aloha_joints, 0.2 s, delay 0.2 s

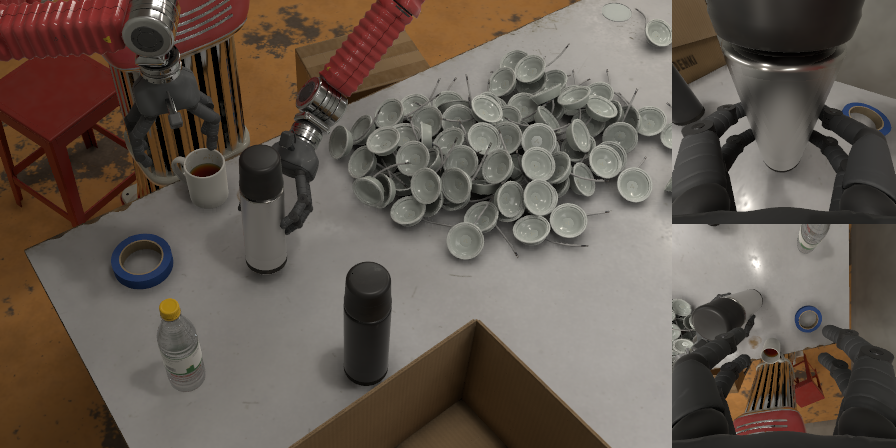R joints 123 39 -100 96 113 -96 159, 505 -192 365, 0 0 -100, -22 -97 0, 85, tips 18 -50 146, 18 51 146, -18 50 147, -18 -51 146. L joints 100 25 -132 109 -37 -28 -138, 534 -67 137, 48 -79 -38, -86 -51 0, 65, tips 18 39 146, 18 -42 147, -18 -40 146, -18 37 146. Torso joints 404. Camera 1494 -514 1402, -54 33 -78, 54 84 -1
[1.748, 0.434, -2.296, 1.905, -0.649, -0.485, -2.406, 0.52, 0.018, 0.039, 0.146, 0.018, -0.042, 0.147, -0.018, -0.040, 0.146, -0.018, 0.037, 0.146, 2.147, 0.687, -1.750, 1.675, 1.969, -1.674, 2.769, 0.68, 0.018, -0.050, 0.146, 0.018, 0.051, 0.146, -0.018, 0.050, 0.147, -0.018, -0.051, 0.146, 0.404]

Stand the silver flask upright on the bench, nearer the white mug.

[1.643, 0.553, -2.179, 1.780, -0.861, -0.300, -2.313, 0.40, 0.018, 0.005, 0.136, 0.020, 0.009, 0.128, -0.016, 0.008, 0.128, -0.016, -0.008, 0.129, 2.161, 0.793, -1.743, 1.714, 1.956, -1.720, 2.713, 0.68, 0.018, -0.051, 0.146, 0.018, 0.051, 0.146, -0.018, 0.051, 0.146, -0.018, -0.051, 0.146, 0.404]
